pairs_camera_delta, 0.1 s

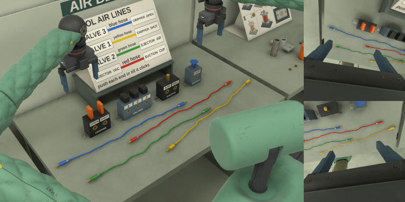R 235 -258 1449, 1 78 63, 76 -41 50, 110. L -248 -66 1256, 0 78 63, 76 -41 50, 110. Base. Camera 1038, -1 -77 -63

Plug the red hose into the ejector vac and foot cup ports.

R: position x=-3 y=+0 z=+2 rotation rx=-0.1 ry=+0.1 rz=-0.1 | L: position x=-3 y=+1 z=+3 rotation rx=-0.1 ry=+0.1 rz=-0.1 | base forward=-10 left=-5 turn_left=+0.5
